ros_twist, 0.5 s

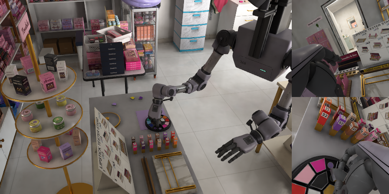R 509 -321 30, -9 -10 -99, 83 54 -13, 11, tips 15 27 108, 22 62 109, 5 45 62, -12 43 55, -28 40 51. L 570 188 222, 43 -34 -84, -86 13 -49, 96, tips 15 12 123, 26 -105 124, 5 -106 125, -16 -106 122, -40 -102 103. Base. Camera 1370 534 1102, -54 -61 -58, -75 66 0

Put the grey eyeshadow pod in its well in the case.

right_twist: {linear: {x: 0.001, y: 0.001, z: -0.002}, angular: {x: 0.00, y: 0.00, z: 0.00}}
right_gripper: {position: 0.008}
right_thumb: {thumb_x: -0.001, thumb_y: -0.008, thumb_z: 0.002}
right_index: {index_x: 0.001, index_y: 0.006, index_z: 0.003}
right_middle: {middle_x: 0.000, middle_y: 0.000, middle_z: 0.007}
right_ring: {ring_x: 0.000, ring_y: -0.002, ring_z: 0.006}
right_little: {little_x: -0.001, little_y: -0.001, little_z: 0.005}
left_twist: {linear: {x: 0.000, y: 0.000, z: 0.000}, angular: {x: 0.00, y: 0.00, z: 0.00}}
left_gripper: {position: 0.096}
left_thumb: {thumb_x: 0.000, thumb_y: 0.000, thumb_z: 0.000}
left_index: {index_x: 0.000, index_y: 0.000, index_z: 0.000}
left_middle: {middle_x: 0.000, middle_y: 0.000, middle_z: 0.000}
left_ring: {ring_x: 0.000, ring_y: 0.000, ring_z: 0.000}
left_little: {little_x: 0.000, little_y: 0.000, little_z: 0.000}
cmd_vel: {linear: {x: 0.000, y: 0.000}, angular: {z: 0.000}}
